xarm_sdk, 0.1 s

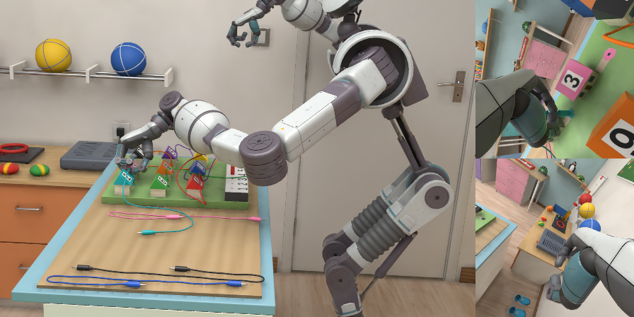R 524 -450 402, 0 0 -100, 100 0 0, 8, tips 24 39 134, 26 79 135, 9 55 93. L 798 295 76, 3 53 -84, -100 5 -1, 0, tips 23 -47 134, 28 -66 136, 9 -54 93. Base. Camera 322 2113 688, 8 -96 -28, -99 -9 5
right.set_servo_cartesian([523.9, -449.9, 401.7, -179.9, -0.3, 90.1])
right.set_gripper_position(54)
right.move_thumb(24.1, 38.6, 133.7)
right.move_index(26.1, 78.6, 135.5)
right.move_middle(8.7, 54.6, 92.7)
left.set_servo_cartesian([798.1, 295.2, 75.9, -179.6, 32.4, -92.5])
left.set_gripper_position(0)
left.move_thumb(22.5, -47.4, 133.9)
left.move_index(27.9, -66.1, 136.3)
left.move_middle(8.6, -54.5, 93.4)
base.move(0.0, 0.0, 0.0)

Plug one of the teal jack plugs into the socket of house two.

right.set_servo_cartesian([524.9, -449.7, 401.2, -179.8, -0.3, 90.1])
right.set_gripper_position(56)
right.move_thumb(24.0, 38.0, 133.1)
right.move_index(25.9, 78.4, 136.2)
right.move_middle(8.7, 53.9, 92.7)
left.set_servo_cartesian([796.7, 294.6, 63.4, -179.9, 32.4, -92.7])
left.move_thumb(25.6, -58.4, 127.8)
left.move_index(29.9, -54.6, 129.2)
left.move_middle(8.6, -54.5, 89.4)
base.move(0.0, -0.1, 0.0)
